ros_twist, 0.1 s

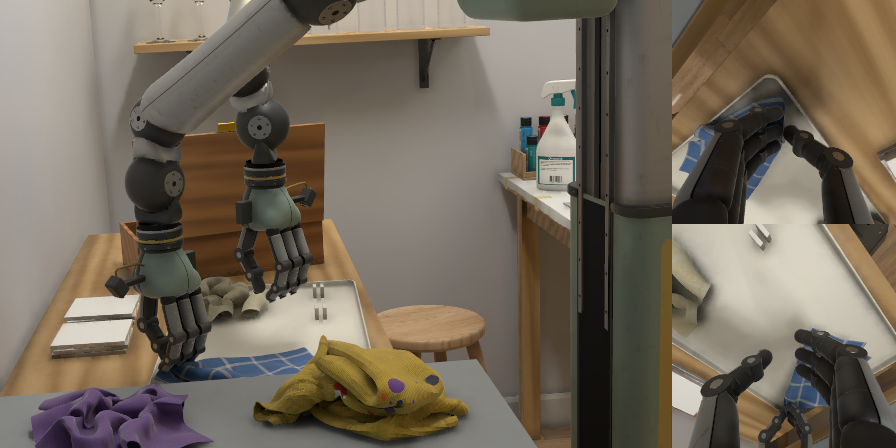R 447 -9 96, 1 0 -100, -63 78 -1, 25, tips 0 -23 145, 23 21 147, 0 20 147, -23 21 147. L 602 103 45, -1 1 -100, 62 -78 -1, 0, tips 0 8 144, 23 -10 147, 0 -9 145, -23 -10 147. Base. Camera 666 1471 511, -21 -95 -22, -97 22 -5

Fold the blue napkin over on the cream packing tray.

right_twist: {linear: {x: 0.003, y: 0.005, z: -0.004}, angular: {x: 0.00, y: 0.00, z: 0.00}}
right_gripper: {position: 0.026}
right_thumb: {thumb_x: 0.000, thumb_y: 0.000, thumb_z: 0.000}
right_index: {index_x: 0.000, index_y: 0.000, index_z: 0.000}
right_middle: {middle_x: 0.000, middle_y: 0.000, middle_z: 0.000}
right_ring: {ring_x: 0.000, ring_y: 0.000, ring_z: 0.000}
left_twist: {linear: {x: 0.000, y: 0.000, z: 0.000}, angular: {x: 0.00, y: 0.00, z: 0.00}}
left_gripper: {position: 0.001}
left_thumb: {thumb_x: 0.000, thumb_y: 0.000, thumb_z: 0.000}
left_index: {index_x: 0.000, index_y: 0.000, index_z: 0.000}
left_middle: {middle_x: 0.000, middle_y: 0.000, middle_z: 0.000}
left_ring: {ring_x: 0.000, ring_y: 0.000, ring_z: 0.000}
cmd_vel: {linear: {x: 0.000, y: 0.000}, angular: {z: 0.00}}
